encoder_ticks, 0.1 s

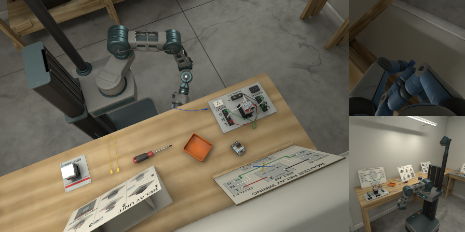R joints -44 62 93 81 63 20 2, 326 -235 675, -54 -70 -47, 80 -60 -2, 0, tips 0 -10 157, -23 0 98, 0 9 155, 12 0 135. Torso joints 575. Base. Camera 201 -740 1996, 8 38 -92, 92 -38 -7
1553,2754,3106,2964,2762,2272,2070,0,0,-10,157,-23,0,98,0,9,155,12,0,135,575,0,0,2048

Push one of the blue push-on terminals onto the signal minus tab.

1561,2748,3052,2977,2739,2344,2035,0,0,2,151,-23,0,99,0,-2,149,14,0,134,576,0,0,2048
